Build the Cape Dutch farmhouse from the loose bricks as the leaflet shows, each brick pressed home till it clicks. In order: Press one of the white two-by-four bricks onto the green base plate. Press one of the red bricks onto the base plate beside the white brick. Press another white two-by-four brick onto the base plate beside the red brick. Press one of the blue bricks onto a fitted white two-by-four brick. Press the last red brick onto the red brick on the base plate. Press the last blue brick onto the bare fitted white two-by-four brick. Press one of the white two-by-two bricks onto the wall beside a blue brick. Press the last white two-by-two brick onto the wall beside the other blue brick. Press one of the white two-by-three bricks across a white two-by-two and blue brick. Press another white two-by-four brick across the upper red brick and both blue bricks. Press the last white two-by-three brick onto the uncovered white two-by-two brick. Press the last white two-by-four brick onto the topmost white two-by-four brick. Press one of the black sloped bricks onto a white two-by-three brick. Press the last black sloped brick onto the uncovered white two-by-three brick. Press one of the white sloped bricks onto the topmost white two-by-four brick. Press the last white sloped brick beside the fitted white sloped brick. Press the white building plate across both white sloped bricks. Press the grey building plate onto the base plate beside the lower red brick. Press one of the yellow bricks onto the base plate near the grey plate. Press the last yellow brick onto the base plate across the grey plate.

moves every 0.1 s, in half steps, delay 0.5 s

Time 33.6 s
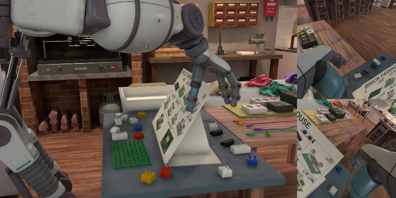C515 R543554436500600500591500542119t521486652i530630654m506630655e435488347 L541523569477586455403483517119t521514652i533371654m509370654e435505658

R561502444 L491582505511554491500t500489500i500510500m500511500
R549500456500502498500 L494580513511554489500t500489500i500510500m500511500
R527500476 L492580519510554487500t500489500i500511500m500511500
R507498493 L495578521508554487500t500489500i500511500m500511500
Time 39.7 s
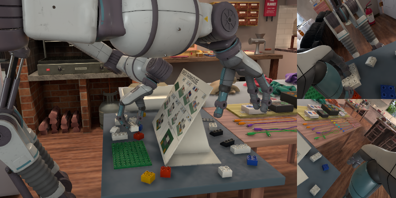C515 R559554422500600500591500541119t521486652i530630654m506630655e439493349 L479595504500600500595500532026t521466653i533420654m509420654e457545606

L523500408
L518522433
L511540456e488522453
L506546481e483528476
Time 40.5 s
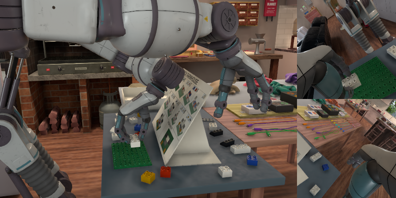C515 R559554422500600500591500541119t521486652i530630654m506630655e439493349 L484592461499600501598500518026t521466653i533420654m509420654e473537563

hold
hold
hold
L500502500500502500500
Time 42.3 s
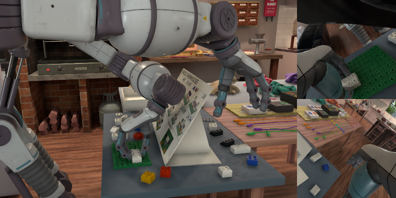C515 R559554422500600500591500541119t521486652i530630654m506630655e439493349 L484605458500600500599500516025t521467653i533421654m509421653e469543559

Lm500499500
hold
L500498500t500501500i500499500m499499500
L500494500t500502500i500497500m500497500
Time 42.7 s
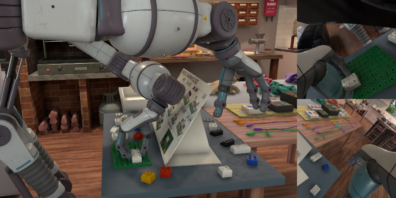C515 R559554422500600500591500541119t521486652i530630654m506630655e439493349 L484605458501600500599499516026t521467653i533421654m509421653e469543559

L500488500t500506500i500491500m500491500
L501478508t500509500i500488500m500488500
L501470520500498500500t500510501i500488501m500488501
L501472542500488500500t500506501e503494554
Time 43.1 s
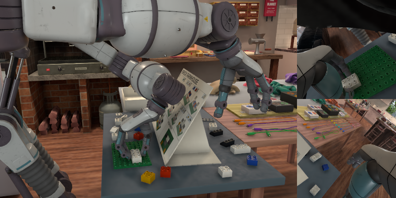C515 R559554422500600500591500541119t521486652i530630654m506630655e439493348 L484604458500600500599500516029t521469653i533420654m509420654e469543559

L502480564500478500500t500502500
L504488582500470500500
L503494588498468502500m500499500
L503498588498466502500i500499500
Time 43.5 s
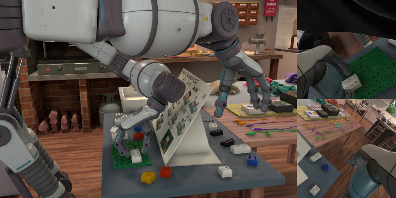C515 R559554422500600500591500541119t521486652i530630654m506630655e439493349 L484603458500600500599500516039t521473653i533414654m509414654e470542560

L503498586500464500500
L503498586500464500500e459506604
L503500586500466502500
L504502582500468502500
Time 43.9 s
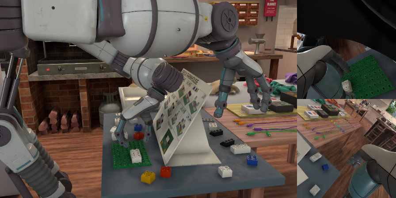C515 R559554422500600500591500541119t521486652i530630654m506630655e439493348 L485597470501600500596499529055t521480653i533405655m509405654e469543575

L503506574500472500500
L501512556500476500500
L501516536500482500500
L500514516
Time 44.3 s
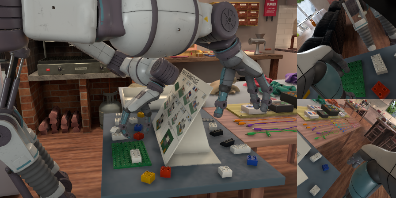C515 R559554422500600500591500541119t521486652i530630654m506630655e439493348 L485596488501600500585499552055t521480653i533404655m509404655e461546597

L501506506500498500500
hold
hold
L500500498
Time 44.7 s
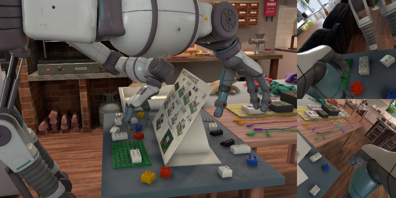C515 R559554422500600500591500541119t521486652i530630654m506630655e439493348 L486597504500600500572500569055t521480653i533404655m509404655e451547614

hold
hold
hold
L500516500t500497500i500504500m500504500
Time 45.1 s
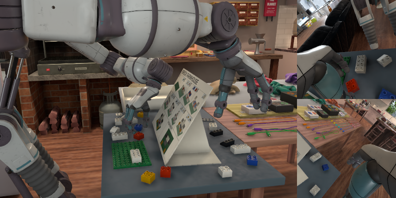C515 R559554422500600500591500541119t521486652i530630654m506630655e439493348 L486599506500600500570500572055t521480653i533404655m509404655e449548616

L500532498500502500500t500493500i500508500m500507500
L498536498t500490500i500511500m500510500
L500526500t500489500i500511500m500511500
Lt500490500i500511500m500511500
L500504500t500490500i500506500m500511500
Lt500498500i500502500m500505500
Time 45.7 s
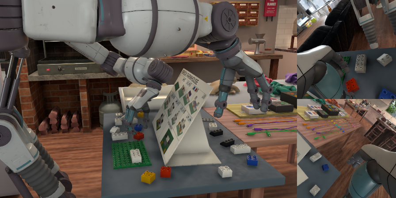C515 R559554422500600500591500541119t521486652i530630654m506630655e439493349 L486601506500600500570500572053t521479653i533406655m509406654e449548616

Lt501491498i499506498m500504498
Lt502480494i499511497m500508496
Lt503471490i498515495m499512494
hold
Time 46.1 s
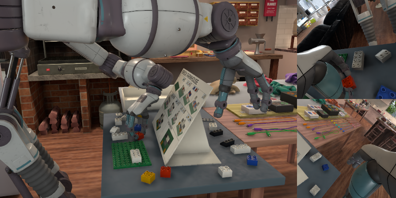C515 R559554422500600500591500541119t521486652i530630654m506630655e439493349 L486606505500600500570500571029t521468653i534418655m509418655e448550614

Lt503471490i498517495m499515494
L500498500t503471491
L500482498
L499462494500502500500
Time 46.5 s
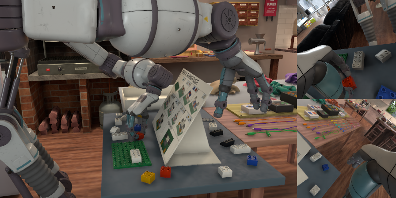C515 R559554422500600500591500541119t521486652i530630654m506630655e439493349 L486606505500600500570500571026t521466653i534420655m509420655e448550614

L499452476500512500500e534476482
L496454454500526500500
L494466436500534502500
L495478428502536502500
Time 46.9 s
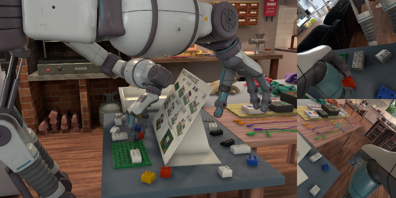C515 R559554422500600500591500541119t521486652i530630654m506630655e439493349 L486605505500600500570500571025t521466653i534420655m509420654e448550614

L494490424502538500500
L492496424500538500500
L491502427500538500500
L493508428500536500500
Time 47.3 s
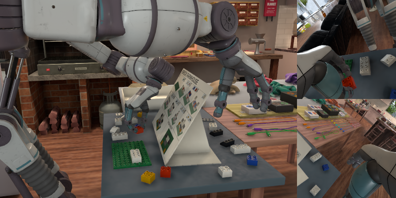C515 R559554422500600500591500541119t521486652i530630654m506630655e439493349 L485596499501600500578500562025t521466653i534421655m509420654e454546611

L494516434500534498500
L495524448500528498500
L496528468502516498500
L498528488
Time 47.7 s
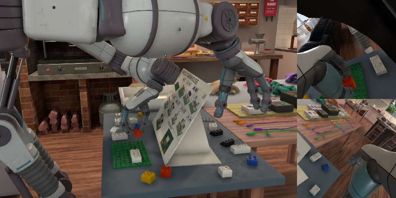C515 R559554422500600500591500541119t521486652i530630654m506630655e439493348 L484594484500600500592500539025t521466653i534421655m509420654e464544593

L500518500500500500500
hold
L500500500
hold
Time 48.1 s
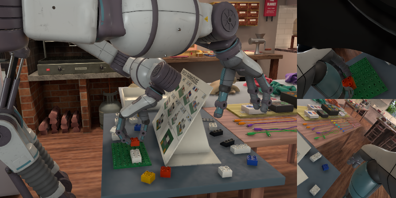C515 R559554422500600500591500541119t521486652i530630654m506630655e439493349 L483598472501600500598499517025t521466653i534421655m509420654e469542575

Lt504470490i498515495m499514495
hold
hold
L499502494
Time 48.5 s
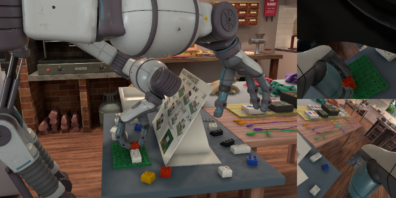C515 R559554422500600500591500541119t521486652i530630654m506630655e439493349 L483601471501600500599499517025t521466653i534421655m509420654e469543573

L497506490502498498500
L497508492e501496496
L498510496e502498500
L500512500
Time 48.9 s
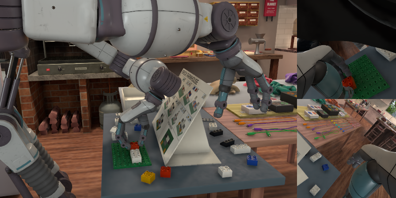C515 R559554422500600500591500541119t521486652i530630654m506630655e439493349 L483601471501600500599499517025t521466653i534421655m509420655e469543573

L500516500
L500518502
L500524502
L500518502
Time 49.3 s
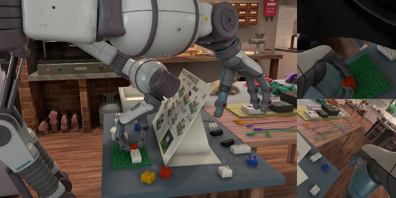C515 R559554422500600500591500541119t521486652i530630654m506630655e439493349 L482602470502600501598498518025t521466653i534421655m509420655e469543572

hold
hold
L500508500t502477494i498511497m499510496
L500502500t501492498i499504499m500504499
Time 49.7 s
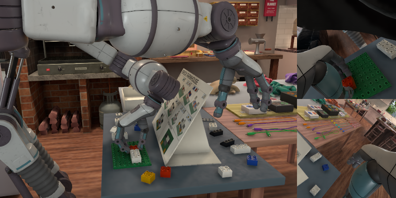C515 R559554422500600500591500541119t521486652i530630654m506630655e439493349 L482604470502600501598498517025t521467653i534421655m509421654e468544571

L500500500t500501500i500499500m500499500
hold
Li500499500m500499500
L500498500t500501500
L500494500t500502500i500497500m500497500
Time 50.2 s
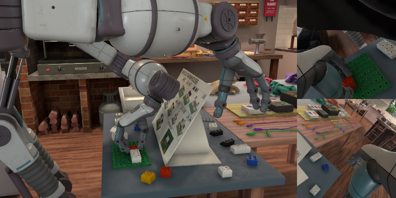C515 R559554422500600500591500541119t521486652i530630654m506630655e439493349 L482604470502600501598498517026t521467653i534421655m509421654e468544571

L500488502t500506500i500492500m500492500
L502476512500494500500t501508500i500489500m500489500
L502468528500486500500t501510500i500488500m500489500
L505472558500472500500i500491500m500492500
L509482588502458502500t500503500e472506610
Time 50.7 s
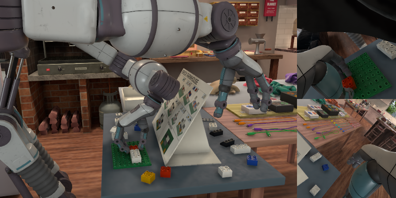C515 R559554422500600500591500541119t521486652i530630654m506630655e439493349 L482604470502600501598498518030t521469653i534419655m510419654e468544571

L510494610502446502500t500501500e454510633
L511498616502442502500e439512639
L509502618500440502500e427512636
L509502616501440504500
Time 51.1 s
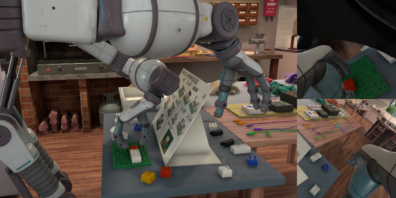C515 R559554422500600500591500541119t521486652i530630654m506630655e439493348 L482599472502600501598498522048t521477653i534409655m510408655e468543575

L511502618501440504500
L511500618501440504500
L513498617500440502500
L513498617500442502500
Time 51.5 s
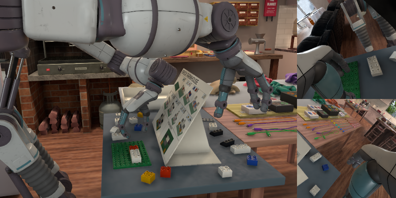C515 R559554422500600500591500541119t521486652i530630654m506630655e439493349 L484597492501600503584498554056t521481653i534404655m510404655e460545600

L515496617502442502500e407482592
L515496617501442504500e406476586
L517494617500440502500
L519494617500440502500
